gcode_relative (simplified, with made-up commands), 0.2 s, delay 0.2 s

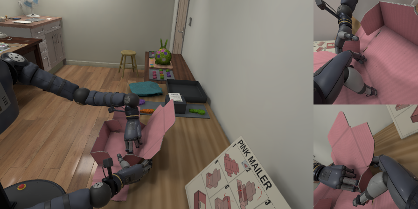R 653 -80 840, -3 98 -20, 100 3 -4, 96, tips 15 -15 122, 21 109 122, 4 110 124, -12 110 120, -27 102 103. L 645 11 801, 24 -1 -97, 13 99 2, 85, tips 15 3 125, 23 -96 126, 6 -97 125, -10 -40 66, -22 -39 60. Base. Camera 670 -665 1428, 8 86 -50, 100 -4 8

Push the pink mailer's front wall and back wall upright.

T1 G91 G1 X0.7 Y0.2 Z-0.1
T1 M100 (index) 0.0 -1.1 0.6
T2 G91 G1 X0.5 Y0.1 Z-0.2 A0.0 B0.0 C0.2 S84.5
